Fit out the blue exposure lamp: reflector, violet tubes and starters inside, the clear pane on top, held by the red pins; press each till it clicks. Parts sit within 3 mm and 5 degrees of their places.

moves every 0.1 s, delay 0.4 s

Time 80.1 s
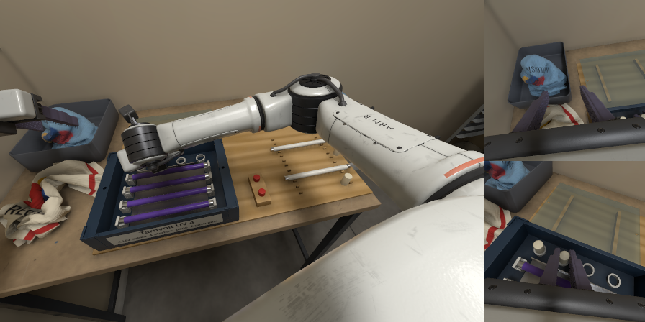C546 R435606353468574560588500548020e529546329 L380574353484570569597500523070e392568245 E472547

R502503500496500498510
R501501499497500498508
hold
hold
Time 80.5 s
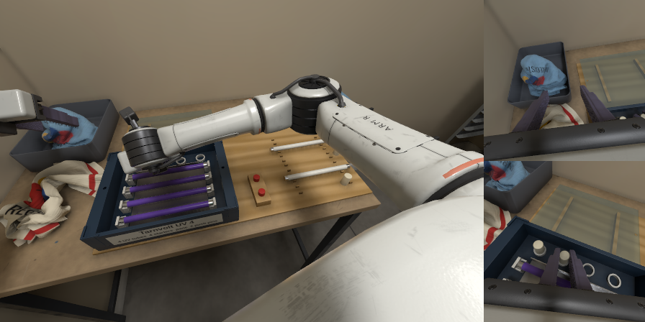C546 R435606352468574559588500548020e529546328 L380574353484571569597500523070e392568244 E472547

R501500500
hold
hold
R500500500
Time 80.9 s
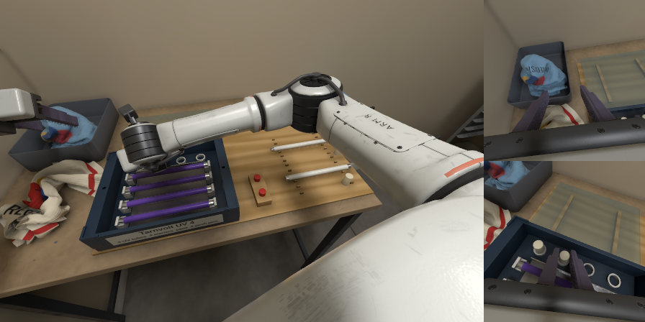C547 R435606352469575558588500548028e529545328 L380574353484571569597500523070e392568244 E472547

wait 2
R501482500e502486502
R503462501
R510448503500501500500
R519445505500503500500
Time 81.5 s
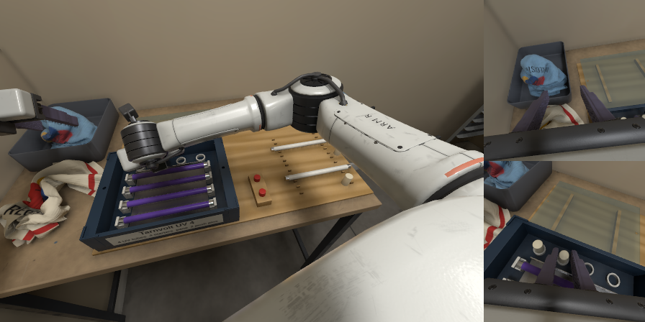C547 R435606352469575558588500547028e529545328 L380574353484571569597500523070e392568244 E472547

R531448509500504500500
R542454511500505500503
R551463512500507500500
R556471513500508499506
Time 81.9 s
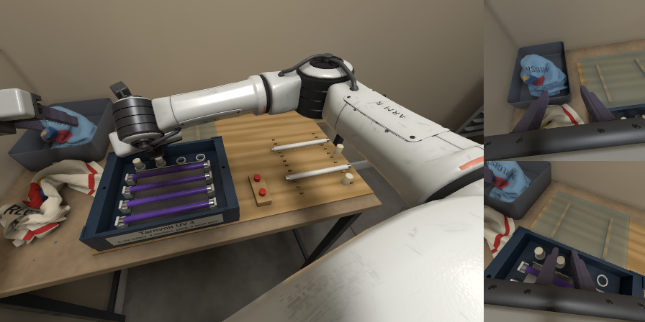C547 R440585353470575559589500546028e534534330 L380574353484571569597500523070e392568244 E472547

R560477514499508499500e547487499
R562482514499508499503
R564486513500508499500
R565490512500508500504
